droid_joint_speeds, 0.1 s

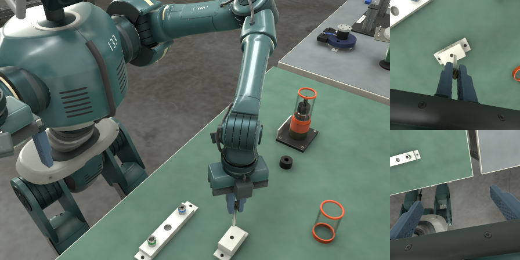R joints 146 72 -101 129 -49 111 -118, 258 -282 343, 0 0 -100, 0 -100 0, 110. L joints 111 13 -118 89 -69 69 26, 471 33 127, 1 1 -100, 65 76 1, 9. Torso joints 414. Base. Camera 707 -419 767, -46 61 -65, 80 60 0

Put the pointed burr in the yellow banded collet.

[0.00, 0.01, 0.00, 0.00, -0.01, 0.00, -0.01, 0.00, 0.45, 0.50, -0.23, 0.64, 0.17, -0.09, 0.62, 1.00, 0.001, 0.000, 0.000, 0.00]
